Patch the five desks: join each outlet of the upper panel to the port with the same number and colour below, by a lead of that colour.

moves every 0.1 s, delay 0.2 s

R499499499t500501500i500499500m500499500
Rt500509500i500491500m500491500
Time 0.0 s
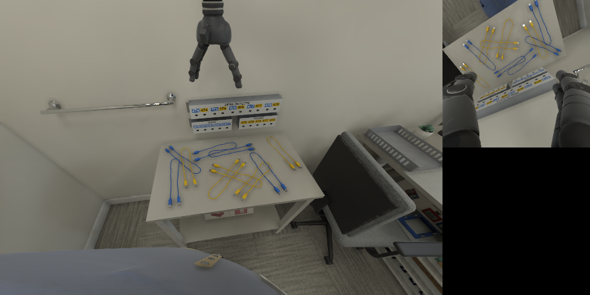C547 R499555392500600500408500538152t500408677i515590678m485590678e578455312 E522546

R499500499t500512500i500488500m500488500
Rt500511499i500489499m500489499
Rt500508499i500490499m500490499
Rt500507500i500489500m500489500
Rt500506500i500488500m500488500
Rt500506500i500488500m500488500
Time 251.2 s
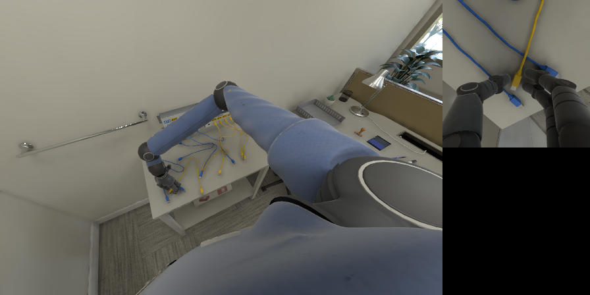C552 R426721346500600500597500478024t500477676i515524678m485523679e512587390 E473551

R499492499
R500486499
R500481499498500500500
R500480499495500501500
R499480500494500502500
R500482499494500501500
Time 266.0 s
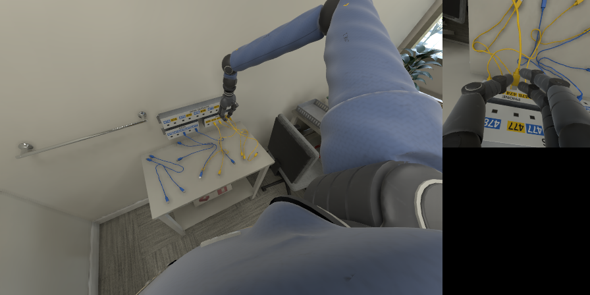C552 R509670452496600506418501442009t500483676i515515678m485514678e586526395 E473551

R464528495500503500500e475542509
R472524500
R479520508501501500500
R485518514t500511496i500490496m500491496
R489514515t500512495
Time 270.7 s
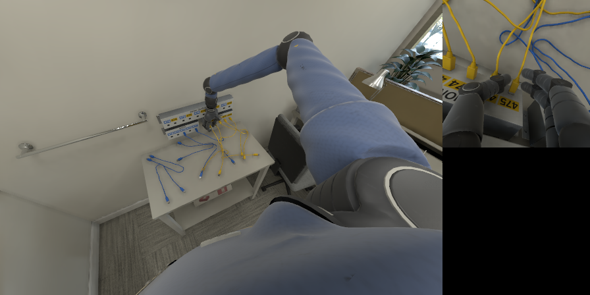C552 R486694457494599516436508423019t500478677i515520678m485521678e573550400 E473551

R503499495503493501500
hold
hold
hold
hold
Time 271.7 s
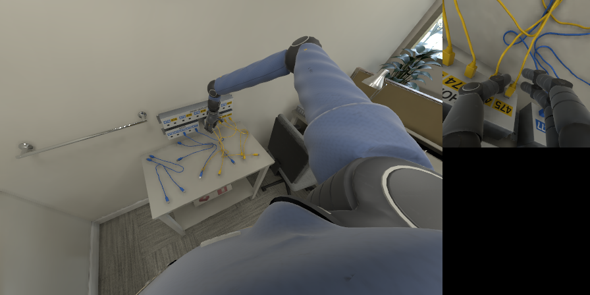C552 R487695456490598519445511417019t500478677i515520678m485520678e579552399 E473551

R501498500t500506500i500495500m500495500
R502499500
R502499500t500506500i500495500m500495500
Rt500506500i500494500m500494500
Rt500506500i500494500m500495500
R499498499t500506500i500493500m500494500
R497496499t500506500i500493499m500499500
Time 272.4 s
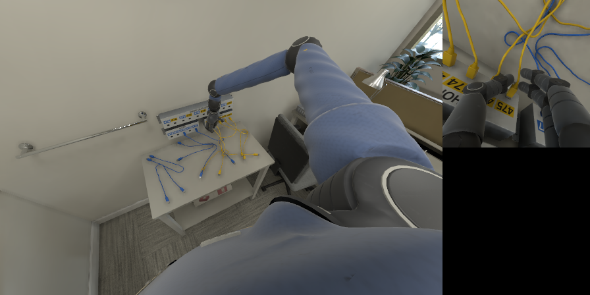C552 R488695456490598519445510417005t500487677i515516679m485513678e580552399 E473551

R494495500t500501499i500492498
R493495503i500492499
R494497506i500492499
R494498508i500493499m500498499
R494497509t500507497i500493496m500491496
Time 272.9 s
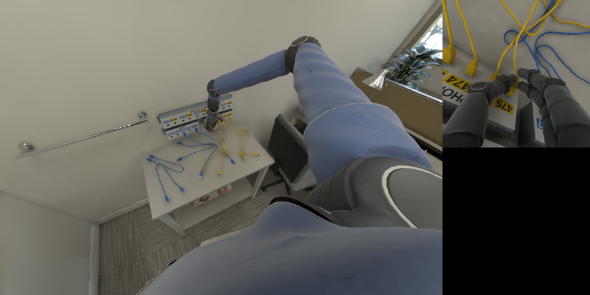C552 R487694457491598518445510417000t500489677i515509679m485514679e578552399 E473551

R493497510t500521490i500484491m500479491
R493497510t500532481i500474485m500469485
R493497509t500533478i500471483m500465482
R492498508t500531479i500472484
hold
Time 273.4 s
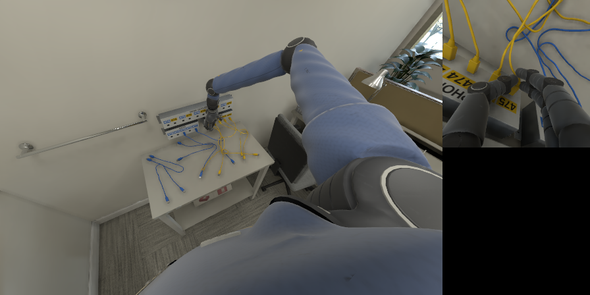C551 R485694460491598518446510417000t500494675i515507678m485517680e575553400 E473551

R492499507m500465483
Rt500529481
hold
hold
R495498504t500525484i500477488m500468485
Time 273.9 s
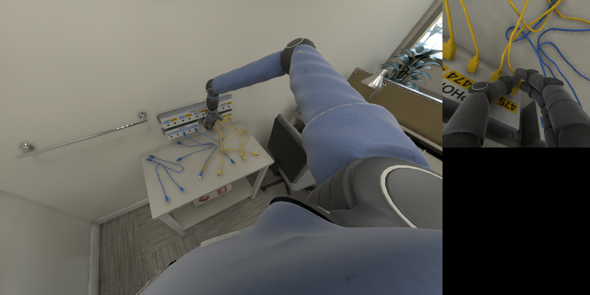C551 R485695460491598518446510417000t500496674i515506677m485517679e574554401 E473551

R498497501t500508494i500492495m500482492
R500494498t500488501i500510500m500500497
R502489496t500481503i500517501m500506499e504492500
R503479493t500480504i500519502m500507500
R503472488t500486502i500515501m500506500
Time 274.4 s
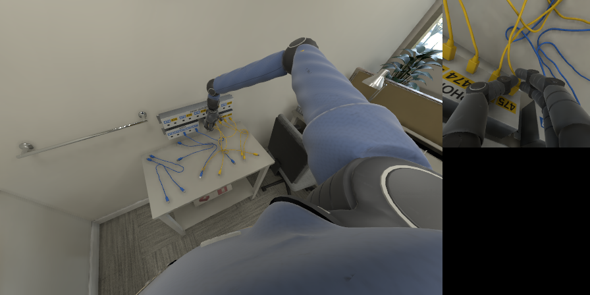C552 R487694458491598518445510417006t500487674i515513677m485518678e578552399 E473551

R504471479t500496500i500506500m500502500
R501475471500499499500t500501500i500499500
R487483469498490498500
R472494469497480498500e479495504
R459500468496474497500e466496506
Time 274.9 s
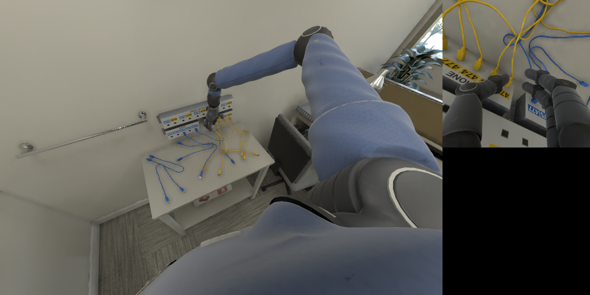C552 R486681448490598518450511414025t500475677i515524678m485523678e583544398 E473551

R453502467496472497500e459496506
R452502466497472497500e454497505
R452502465497472496500
R453502465497470496500
R453502466498469496500
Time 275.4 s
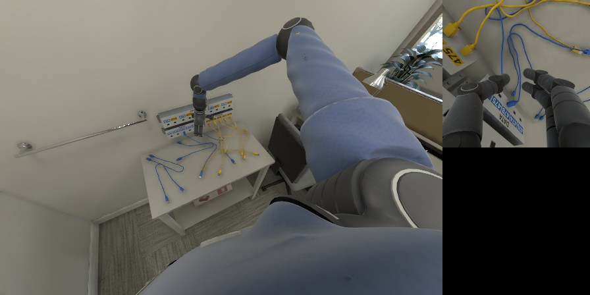C552 R463681430490599507498507400024t500476677i515523678m485523678e562539400 E473551

R453504466498472496500e440498498
R452506466499477496500
R453512467500476496500
R459522469500475496500
R471528479500479497500
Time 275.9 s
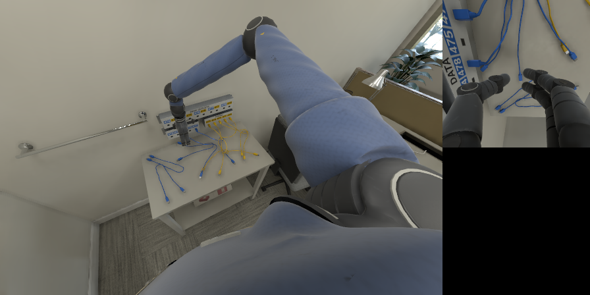C552 R438687413497600500547502412024t500476677i515523678m485523678e532540399 E473551

R483533487501485498500e470528494
R492534493501492499500
R497533496e492536498
R498528498
R499525498
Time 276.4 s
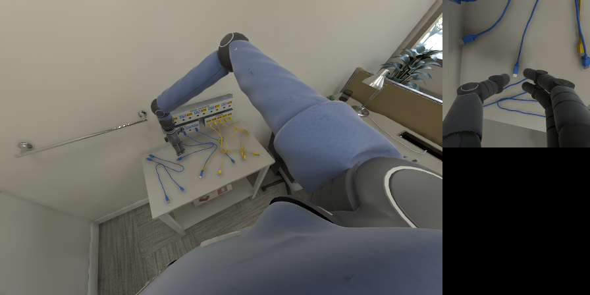C552 R430704407501600500567500425024t500476677i515523678m485523678e517553396 E473551

R499514498
hold
hold
R501498499
hold
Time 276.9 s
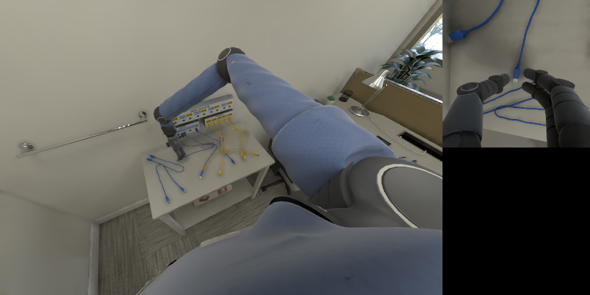C552 R429711406500600500566500425024t500476677i515523678m485523678e516559395 E473551

hold
R499508498500502500500t500502499i500499500m500499500
R500517496500503500500t500505498i500496499m500497499
R501520495500503500500t500502500i500499500m500499500
R500516497t500504499i500497499m500497499
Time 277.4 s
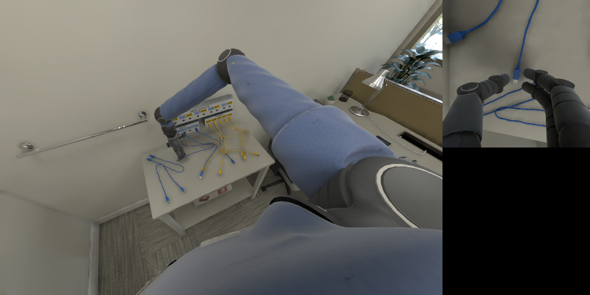C552 R429715406500600500565500424021t500478676i515522678m485522678e515562395 E473551

R500514498t500506499i500495499m500495499
R500513498t500499501i500500501m500499501
R500507498i500501501m500501501
Rt500494502
Rt500494502i500503501m500503501
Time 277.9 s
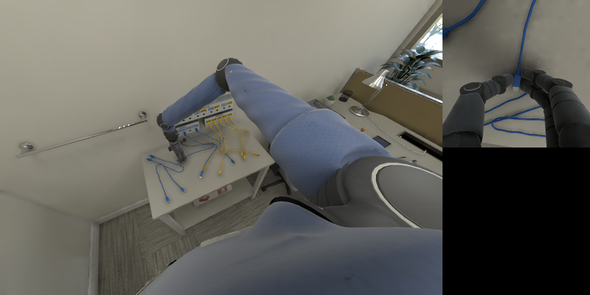C552 R430722406500600500563500423013t500483675i515518677m485518677e514568394 E473551

Rt500493502i500504501
R499502499t500492502i500505501m500505501
R499498499t500491503i500506502m500506502
R500494498t500491503i500506502
R499494498t500493502i500503501m500503501
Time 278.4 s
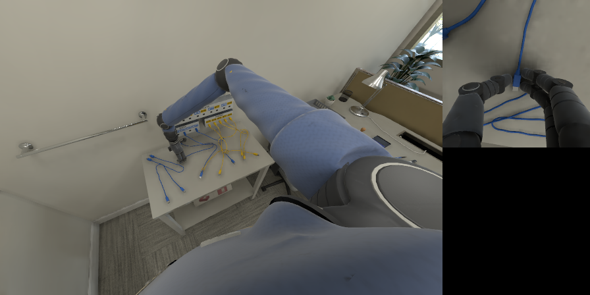C552 R429721406500600500563500423020t500478676i515521678m485521678e514567394 E473551

Rt500499500i500499500m500499500
R499498497t500503499i500498499m500498499
R500501498500501500500t500505498
R500503498t500504499
R500504499i500499500
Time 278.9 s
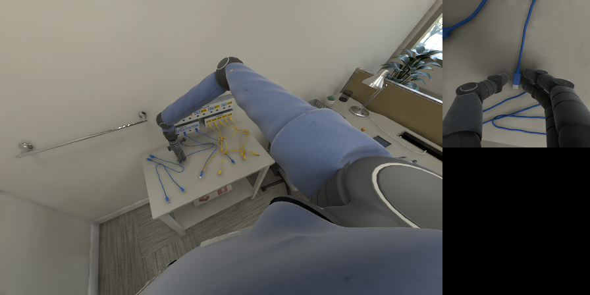C552 R429721405500600500563500422025t500475677i515522678m485522678e515567394 E473551

R499503499
hold
hold
Rt500505500i500495500m500495500
hold
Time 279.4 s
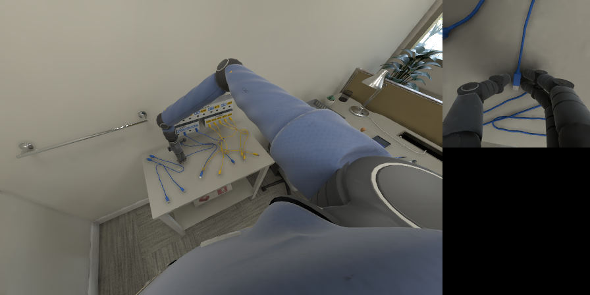C552 R429721406500600500563500422022t500477676i515522678m485522678e514568394 E473551

Ri500495500m500495500
Rt500505500i500495500m500495500
Ri500495500m500495500
Rt500499500i500499500m500495500
Rt500502499i500498499m500499499
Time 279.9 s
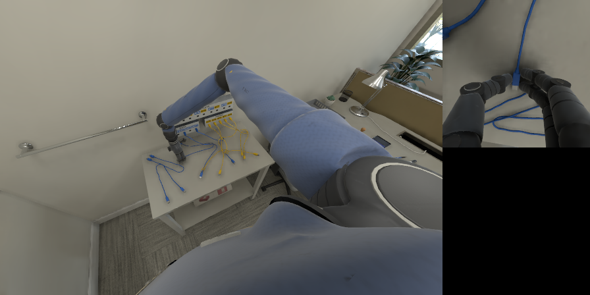C552 R429721406500600501563501422012t500481677i515517678m485516678e514568394 E473551

Rt500506497i500496498m500497498
Rt500510497i500494498m500496498
Rm500495498
hold
hold
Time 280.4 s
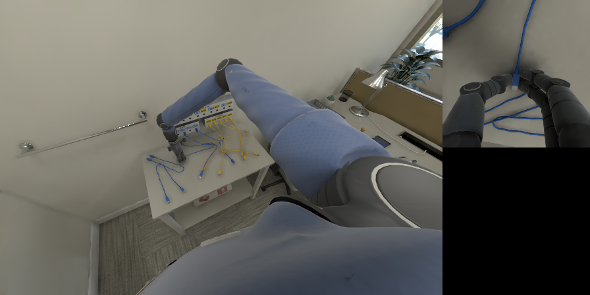C552 R429722406500600501563501422010t500482676i515516678m485514678e514568394 E473551

Ri500494498
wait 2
R501497498t500513495i500490497m500491497e497497499
R501492498t500516493i500488495m500488495e499494500
R500487498t500516493i500487495
R500486498t500514495i500488496m500489496
R499490499t500511496i500491497m500492497
